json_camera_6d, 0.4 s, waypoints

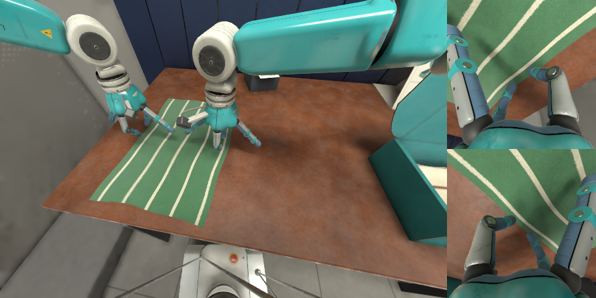R -5 -23 407, 0 61 79, 23 -77 60, 30, tips 0 -22 123, 96 0 109, 0 21 123, -97 0 108. L -239 -63 439, 0 62 78, -22 76 -61, 30, tips 0 22 123, 96 0 109, 0 -21 123, -96 0 109. Base. Head 0 52. Camera 352, 0 -61 -79
{"right": {"position": [-0.005, -0.023, 0.407], "rotation": [-0.974, -0.178, 0.141, 0.227, -0.771, 0.595], "gripper": 0.030, "thumb": [0.000, -0.022, 0.123], "index": [0.096, 0.000, 0.109], "middle": [0.000, 0.021, 0.123], "ring": [-0.097, 0.000, 0.108]}, "left": {"position": [-0.239, -0.063, 0.439], "rotation": [0.974, 0.177, -0.138, -0.224, 0.763, -0.606], "gripper": 0.030, "thumb": [0.000, 0.022, 0.123], "index": [0.096, 0.000, 0.109], "middle": [0.000, -0.021, 0.123], "ring": [-0.096, 0.000, 0.109]}, "base": [0.000, 0.000, 0.000], "head": [0.001, 0.908]}

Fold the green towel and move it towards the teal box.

{"right": {"position": [-0.006, -0.007, 0.434], "rotation": [-0.974, -0.179, 0.139, 0.226, -0.773, 0.592], "gripper": 0.030, "thumb": [0.000, -0.021, 0.123], "index": [0.097, 0.000, 0.108], "middle": [0.000, 0.022, 0.123], "ring": [-0.097, 0.000, 0.108]}, "left": {"position": [-0.240, -0.046, 0.465], "rotation": [0.975, 0.178, -0.137, -0.224, 0.765, -0.604], "gripper": 0.030, "thumb": [0.000, 0.022, 0.123], "index": [0.096, 0.000, 0.108], "middle": [0.000, -0.022, 0.123], "ring": [-0.096, 0.000, 0.108]}, "base": [0.000, 0.000, 0.000], "head": [0.001, 0.908]}
